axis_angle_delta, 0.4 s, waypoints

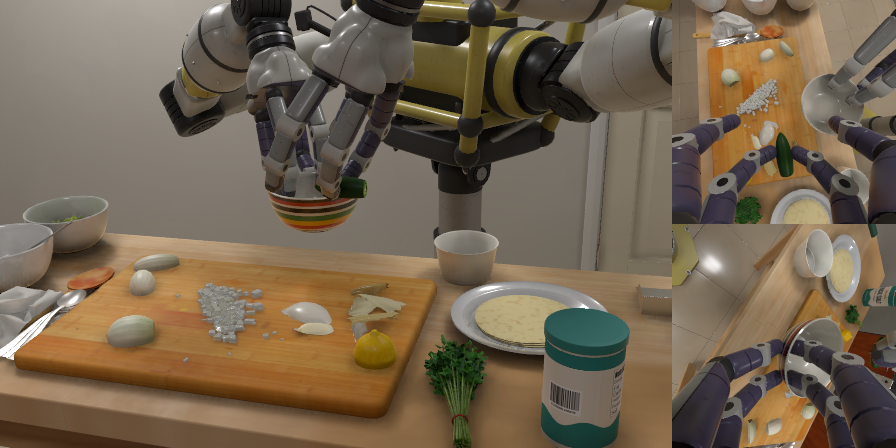R 595 251 144, 13 53 -84, 21 81 54, 2, tips 30 -13 234, 29 15 234, -29 13 234, -29 -14 234. L 673 441 230, 20 -36 -91, -88 -48 0, 146, tips 29 86 235, 29 -85 235, -29 -24 236, -29 24 236. Camera 1262 1350 558, -52 -78 -36, -82 57 -4

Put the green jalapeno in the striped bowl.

right position: 0.0 0.0 0.1; rotation: 0.98 -0.18 0.04 0.4; gripper: 0.0; thumb: -0.1 2.0 -1.0; index: 0.1 -3.0 -1.5; middle: 0.1 -2.4 -1.1; ring: 0.1 2.5 -1.2
left position: -2.0 -2.9 0.0; rotation: -0.02 0.04 -1.00 16.8; gripper: 14.6; index: 0.0 0.0 0.0; middle: 0.0 1.1 -0.4; ring: 0.0 -1.1 -0.4
